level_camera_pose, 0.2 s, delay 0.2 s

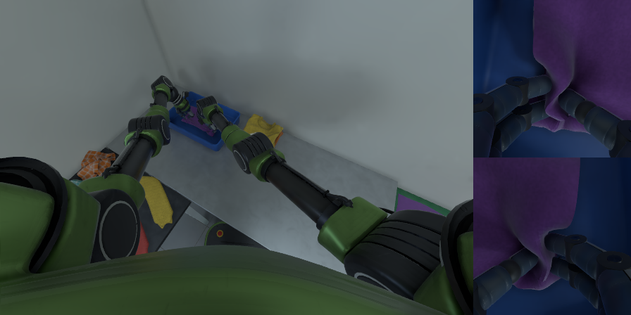R -129 748 576, 24 97 5, 79 -16 -59, 6, tips 0 -21 144, 12 2 147, -12 3 146. L -300 750 677, -8 97 23, 93 16 -33, 4, tips 0 14 145, 12 -9 145, -12 -5 145. Base. Head 5 62. Camera 784, 0 88 47, 100 0 0
R468687394524597505579484441006t500500500i500500500m500500500 L425687419492597523593516467004t500500500i500500500m500500500 B500500500 E500500

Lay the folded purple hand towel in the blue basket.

R469689395521597509580488441000t500519493i500486492m500487493 L426689421493597525594515470000t500482491i500512495m500512495
